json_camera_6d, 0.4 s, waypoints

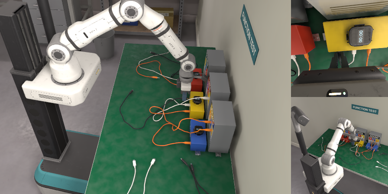R 202 3 1559, 1 74 68, -9 68 -73, 9. Base. Camera 1090, 0 -73 -68
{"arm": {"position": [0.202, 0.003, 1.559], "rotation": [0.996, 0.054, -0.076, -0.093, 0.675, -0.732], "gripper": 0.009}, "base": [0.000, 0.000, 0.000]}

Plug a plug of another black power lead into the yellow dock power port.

{"arm": {"position": [0.211, 0.003, 1.558], "rotation": [0.995, 0.050, -0.081, -0.093, 0.675, -0.732], "gripper": 0.000}, "base": [0.000, 0.000, 0.000]}
